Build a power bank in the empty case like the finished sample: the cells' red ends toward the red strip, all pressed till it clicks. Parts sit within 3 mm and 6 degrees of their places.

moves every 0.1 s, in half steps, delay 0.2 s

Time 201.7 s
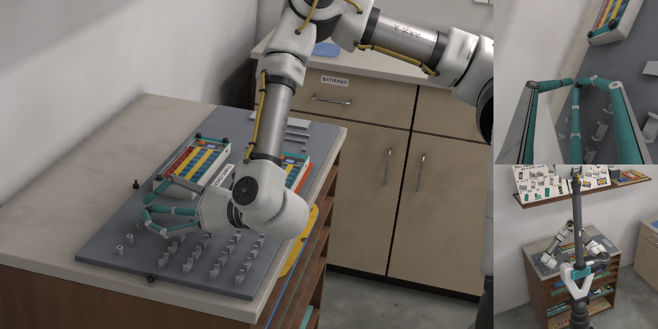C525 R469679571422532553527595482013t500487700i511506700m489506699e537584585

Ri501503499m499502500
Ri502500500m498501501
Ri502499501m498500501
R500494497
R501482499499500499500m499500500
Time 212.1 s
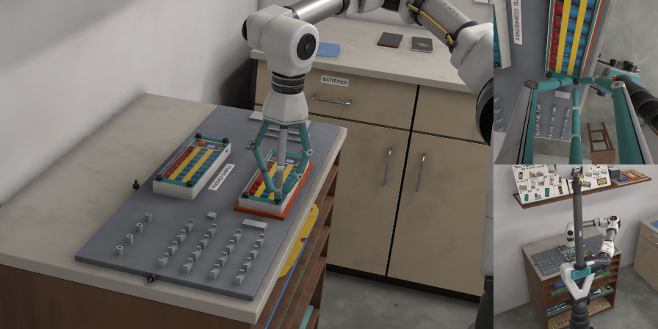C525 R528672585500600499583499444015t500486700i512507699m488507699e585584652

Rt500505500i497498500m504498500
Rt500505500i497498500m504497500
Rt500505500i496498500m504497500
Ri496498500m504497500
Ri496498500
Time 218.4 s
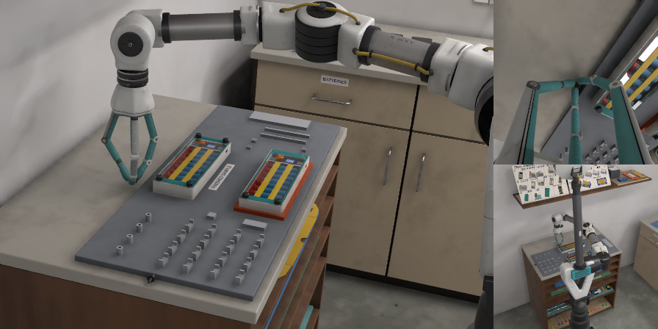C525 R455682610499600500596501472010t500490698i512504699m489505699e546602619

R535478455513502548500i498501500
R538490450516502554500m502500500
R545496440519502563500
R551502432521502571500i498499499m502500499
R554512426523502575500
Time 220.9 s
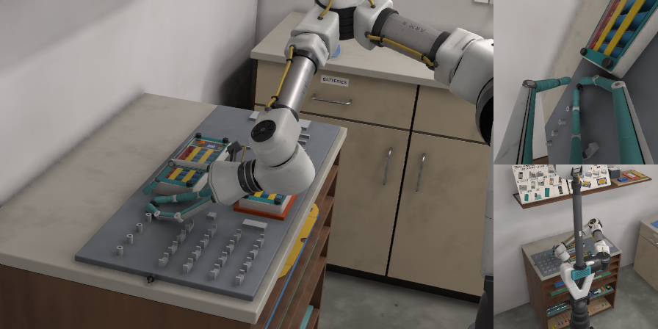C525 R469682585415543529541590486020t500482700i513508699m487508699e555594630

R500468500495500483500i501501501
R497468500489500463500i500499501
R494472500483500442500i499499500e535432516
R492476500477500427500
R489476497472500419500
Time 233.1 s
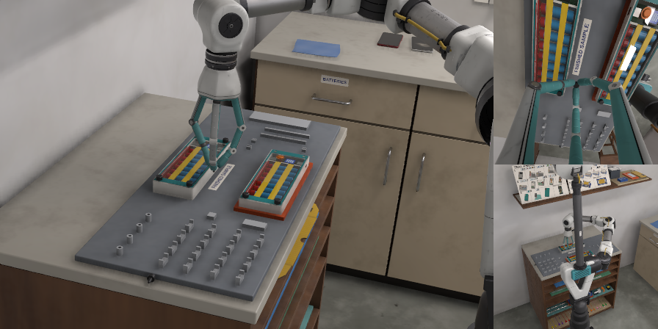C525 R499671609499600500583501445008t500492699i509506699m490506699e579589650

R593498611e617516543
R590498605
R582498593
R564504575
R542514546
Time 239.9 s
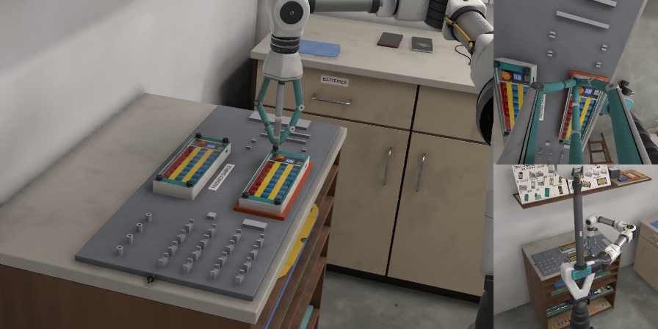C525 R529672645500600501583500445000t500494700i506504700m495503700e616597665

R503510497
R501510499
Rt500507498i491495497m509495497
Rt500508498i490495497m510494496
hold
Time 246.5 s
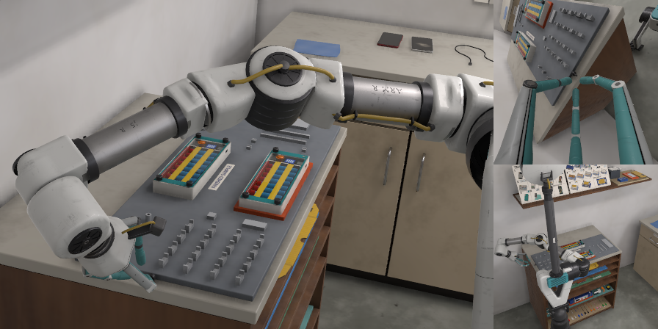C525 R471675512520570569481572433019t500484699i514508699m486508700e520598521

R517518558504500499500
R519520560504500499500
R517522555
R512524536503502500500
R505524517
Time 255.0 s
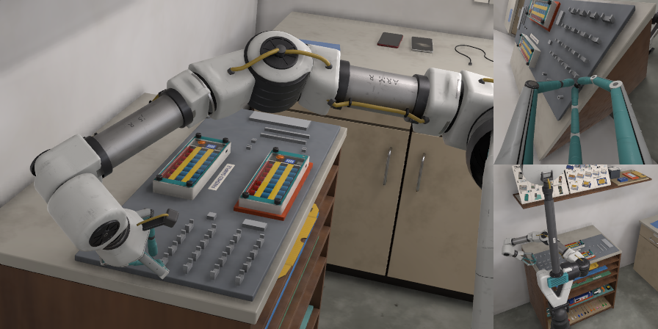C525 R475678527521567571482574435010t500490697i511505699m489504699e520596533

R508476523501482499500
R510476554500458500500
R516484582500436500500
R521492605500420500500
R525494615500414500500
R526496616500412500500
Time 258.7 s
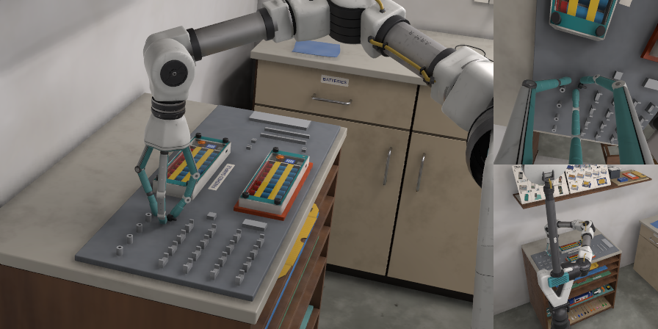C525 R476683574500600501585500447022t500482699i515509700m485509699e557589606

hold
R501498499500500500500
hold
R501498496
R503498494500496500500
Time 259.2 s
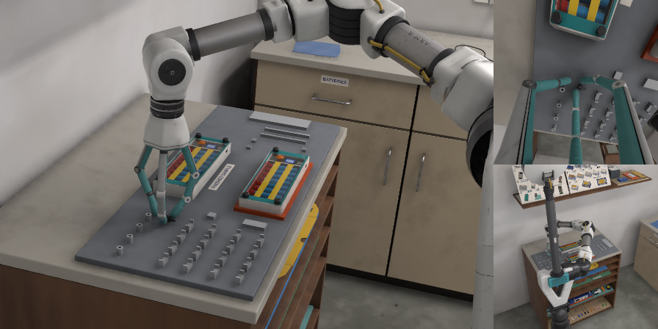C525 R476683574500600500585500447022t500482699i515509700m485509699e557589605

R503498494500490500500
R504498493500486500500
R504498493500486500500
hold
R501498496
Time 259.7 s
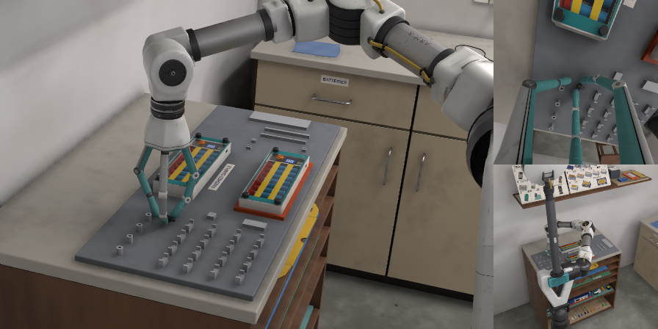C525 R476683573500600500588500452022t500482699i515509700m485509699e557589605

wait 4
R501498496
hold
hold
Rt500505500i495498500m504498500
hold
Rt500501500i498499500m501500500
Rt500505498i493496497m506497498
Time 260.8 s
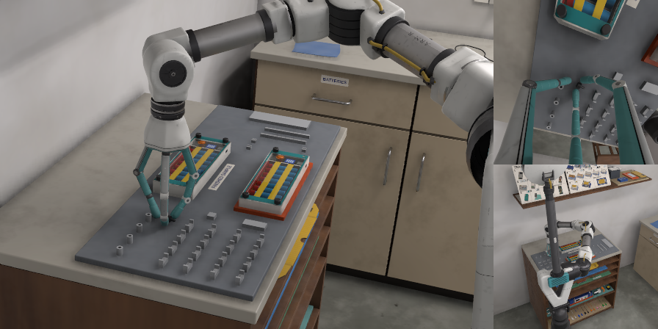C525 R476683573500600500589500454021t500484699i515508700m486508699e557590605

R500488497m507496498
R501472499
R501456496504500507500
R503450494510502519500
R502456493521504536500t500496502i500502501m500502501
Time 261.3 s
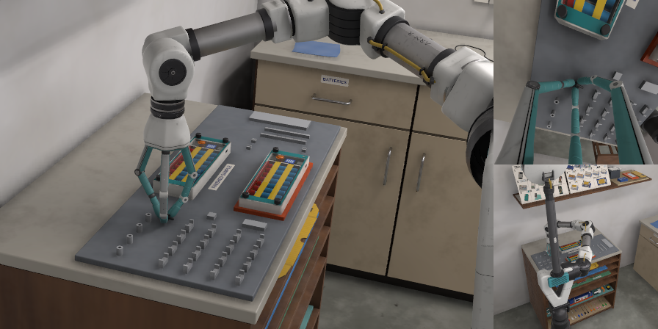C525 R476682573500600500589500454009t500491698i511504698m489505699e557589605

R502470490532506556500i500503501m500503501e552444516
R500488486540508570500i499503501
R499498482542508579500
R496506482545506581500
R492510483548506581500
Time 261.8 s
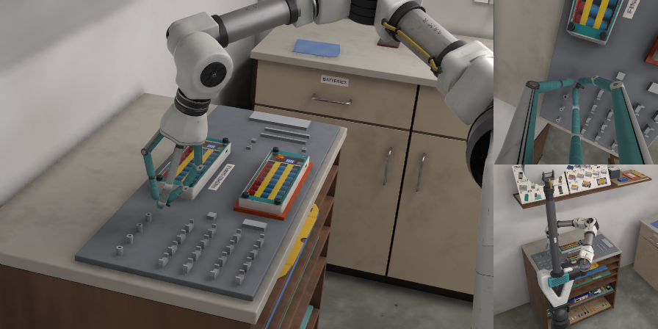C525 R474674573471594518582534454014t500488699i512507700m488507700e565578608

R490510484547506580500i498499500m502500499
R488510484543506573500
R489510486533506560500m502499499
R493516490522504540500i497499499e432562452
R497516494514504523500
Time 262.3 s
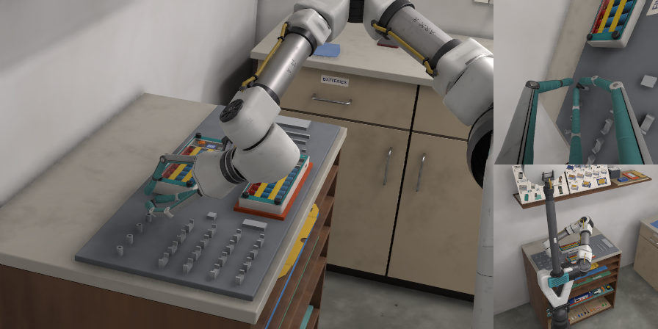C525 R470674572428552546544586473014t500488700i512507700m488507700e554579599

Ri497498499
hold
Rm503499500
Ri497499499
Rm503499499
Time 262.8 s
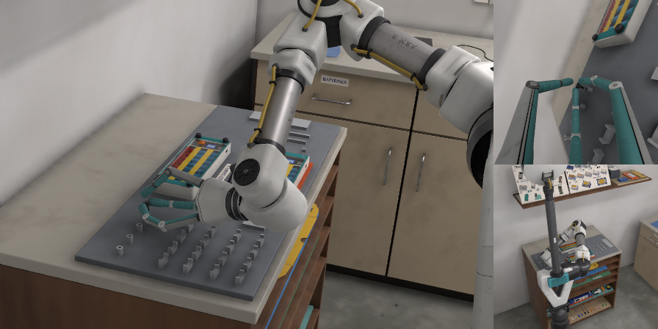C525 R468676572421532553527595482013t500488700i511506700m488507700e544587593

Rm503499499
R501500496
R501504496i497500498
R503508497m504500499
R503510497
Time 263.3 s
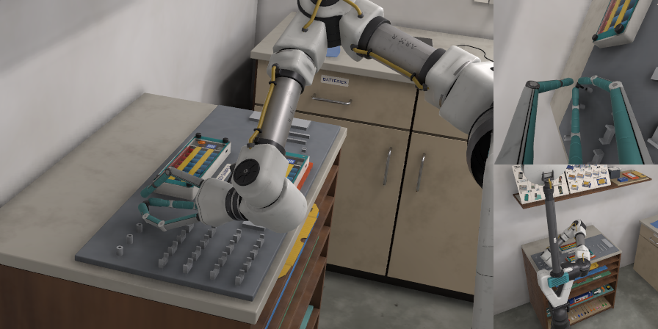C525 R468676572421532553527595482013t500488700i511506700m488506700e544587593

R503508497
R504504496
R507502496m504499498
R507502496i497500500
R507502496
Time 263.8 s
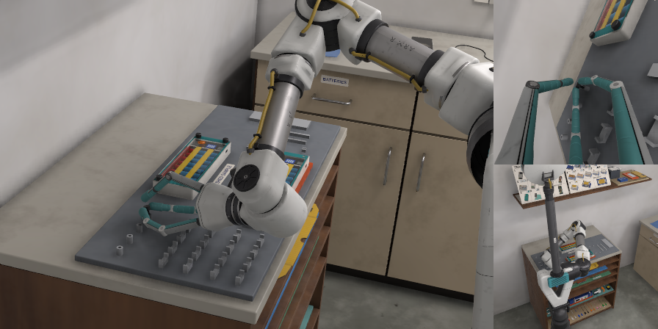C525 R468678572421532553527595482013t500488700i511506699m489507700e543589592

Ri496500500
hold
hold
Rm503500500
Rt500496500i500503499m499503500
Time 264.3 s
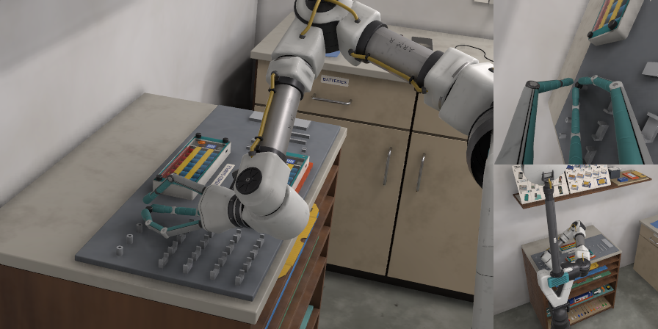C525 R469679571421532553527595482013t500488700i512506700m489506699e543590592

Rm498503500
Rt500497500i501503498
Ri501501499m498501500
Ri502500500
Ri502499501m499500500
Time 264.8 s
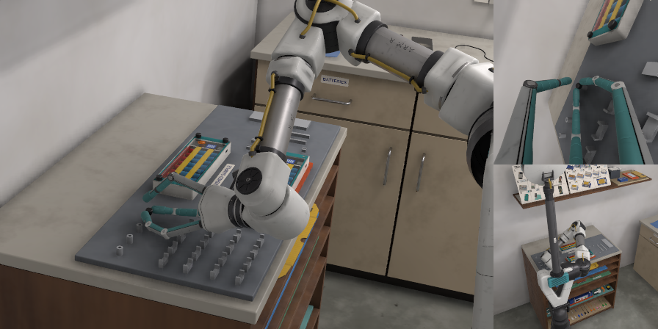C525 R469679571421532553527595482019t500484700i512509699m487509699e543590592

R500490497
R500478497499500499500
R499470499493500490500
R499472501485500476500
R496478504474500459500e567436544
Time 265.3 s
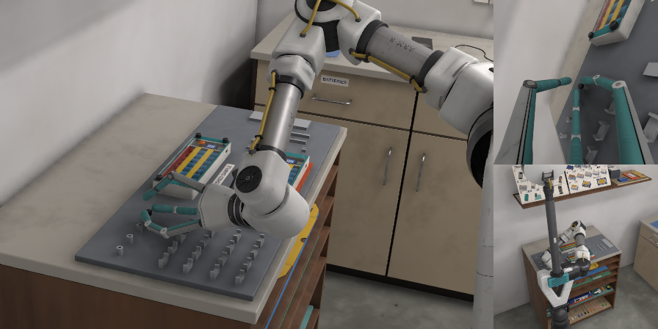C525 R469678571421532553527595482021t500483700i514509699m486509699e544589592

R494482506464500443500e577434545
R490482504457500436500
R486482503453500431500
R484484504450500431500
R482486504450500431500
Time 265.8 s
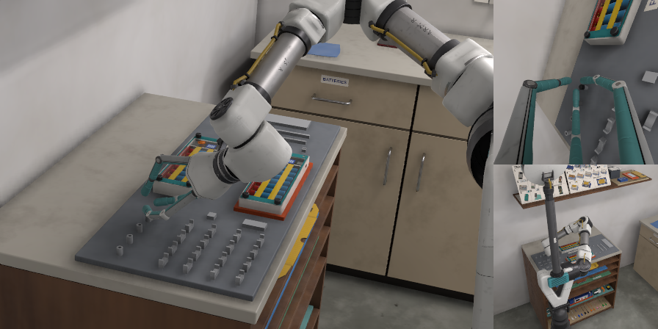C525 R469675572437565544554576465021t500483700i514509699m486509699e556577600

R483490505452500433500
R483492505453498434500
R487496501460498444500
R492500500471498458500
R497502497483498477500
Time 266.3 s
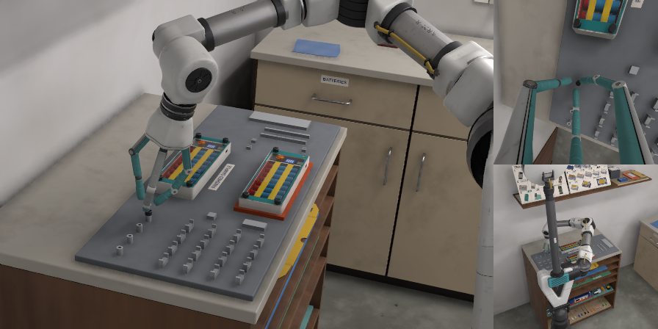C525 R468675572481597514580524445021t500483700i514509699m486509699e558582603

hold
R503500497
R503498497500500500500
hold
hold
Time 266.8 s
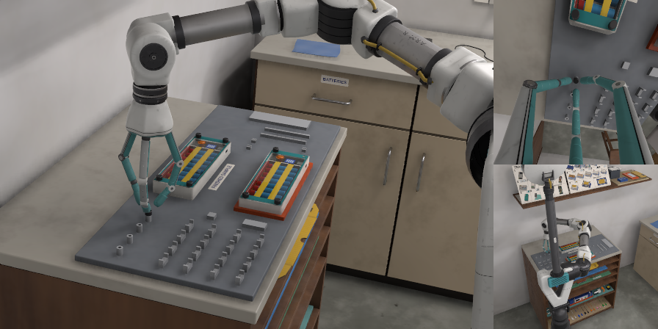C525 R468676572500600500583500445021t500483700i514509699m486509699e552588601

R500506500
R500514500
R501520501
R501520499
R501512499
hold
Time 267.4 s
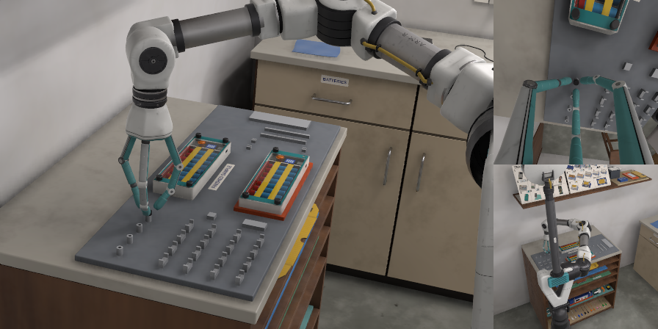C525 R468678572500600500583500445021t500483700i514509699m486509699e551589601

hold
hold
Rt500503500i498499500m502498500
Rt500505500i496498500m504497500
Rt500505500i496498500
Rt500505500i496498500m504498500
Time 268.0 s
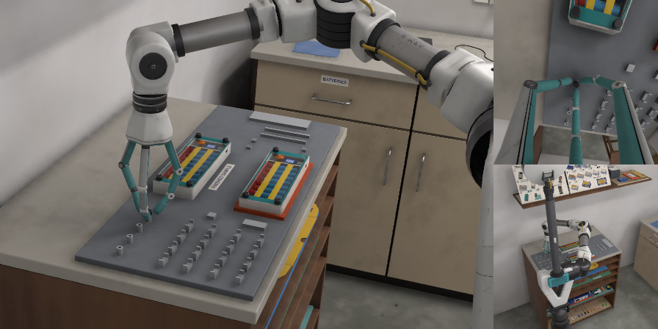C525 R468680572500600500583500444018t500485700i513508699m487508699e551590601

Rt500505500i496497500m504498500
Rt500501499i499499499m502499499
Rt500506497i492495496m508495496
Rt500511495i486492493m514491493
R503494497t500514495i483490493m517490493
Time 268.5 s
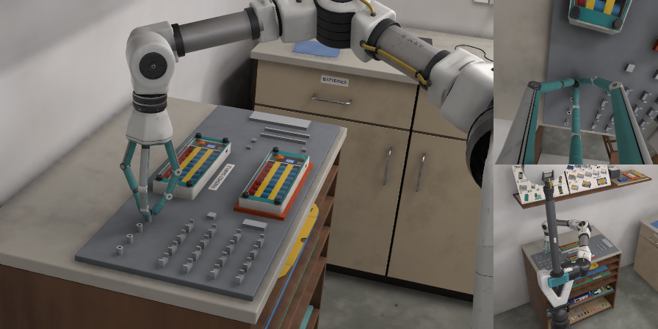C525 R468680572500600500583500444010t500490700i511506699m490506700e551590601

R503478497t500513495
R506458500
R520444514
R540446533t500512496
R571460562501500499500e571480548
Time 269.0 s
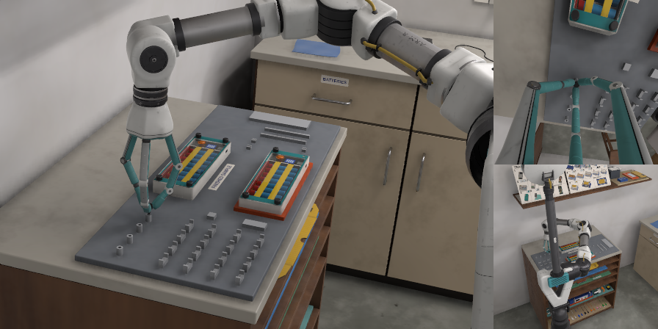C525 R468676572500600500583500445008t500491698i510506699m491505699e552589601

R596478582e595486564
R611490598
R617496601
R617498601
R617498601
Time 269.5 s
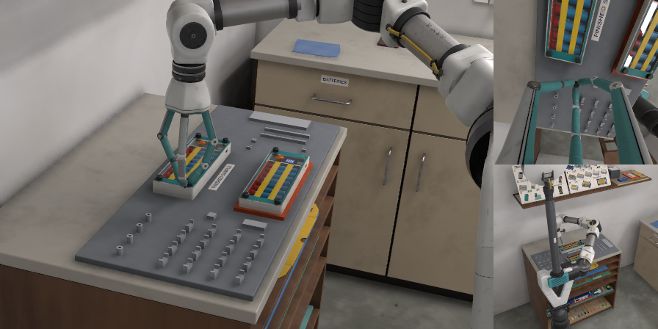C525 R486670588500600500583500445008t500491699i510506699m491505699e569584612

R617496601e625526546
R617496601e629532539
R616496600e627536531
R616496600m517492493e625546523
R616498602e620550515
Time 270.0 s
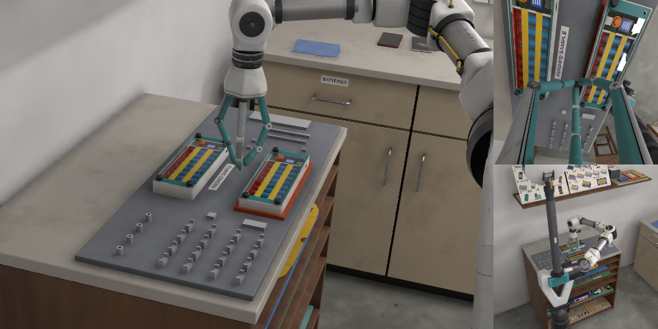C525 R512670611500600500583500445008t500491699i510506699m491505699e598589624

R616496600501500499500e614550506
R607498594
R595498581
R568508559
R542516535
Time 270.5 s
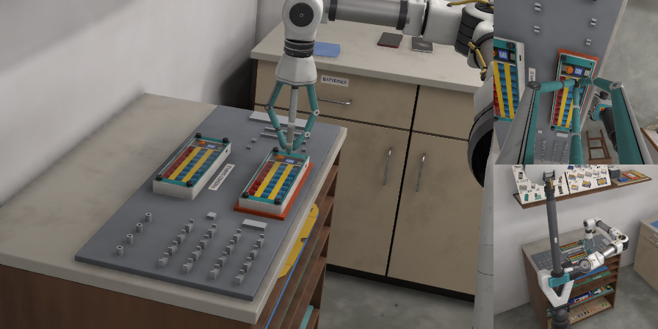C525 R537670633500600500583500445008t500491698i510506699m491506699e625600627

R518516513
hold
hold
hold
hold
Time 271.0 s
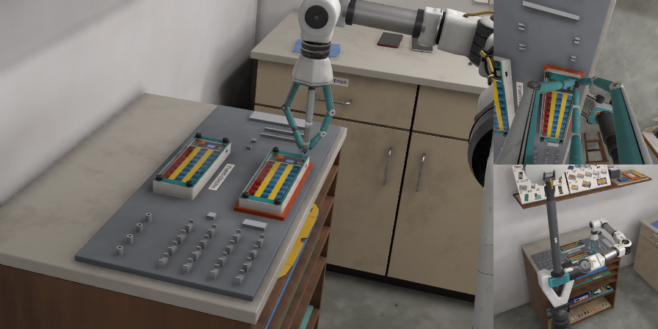C525 R545673640500600500583500445008t500491698i510506699m491506699e633606626

R500502497
R499506499
R500508500
R501508499
R503508497
R501508496
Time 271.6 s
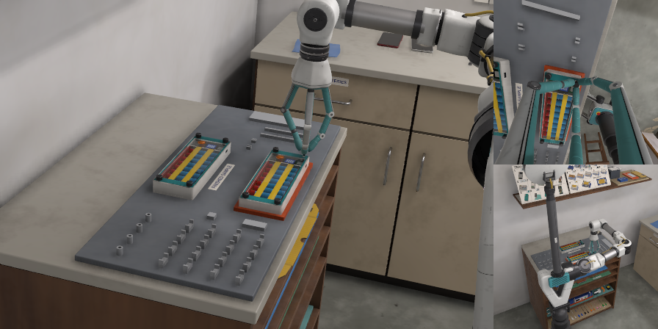C525 R544674640500600500583500445008t500491698i510506699m491506699e632605626

R501508499
R501510499t500511497i482490493
R503512497
R503514497
hold
